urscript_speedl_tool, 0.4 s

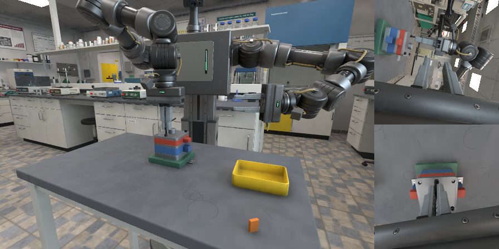R -66 140 583, 0 100 0, -96 0 27, 4. L 153 67 564, -100 0 2, 0 -100 0, 24. Camera 267, 0 23 97, 100 0 0

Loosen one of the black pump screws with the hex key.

speedl(in_tool([0.002, 0.003, 0.000, -0.01, 0.00, -0.69]), a=5) # right
rq_move(255) # right
speedl(in_tool([0.000, 0.000, 0.000, 0.00, 0.00, 0.00]), a=5) # left
rq_move(198) # left
